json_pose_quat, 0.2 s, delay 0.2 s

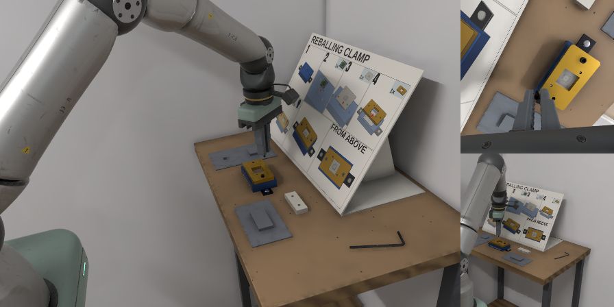R 567 280 61, 0 0 -100, -80 -60 0, 8. Camera 332 -482 482, 17 86 -47, 96 -25 -11
{"arm": {"position": [0.567, 0.280, 0.061], "rotation": [0.000, 0.895, -0.446, 0.003], "gripper": 0.008}}

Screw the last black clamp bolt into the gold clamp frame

{"arm": {"position": [0.551, 0.281, 0.061], "rotation": [0.000, 1.000, -0.019, -0.001], "gripper": 0.007}}
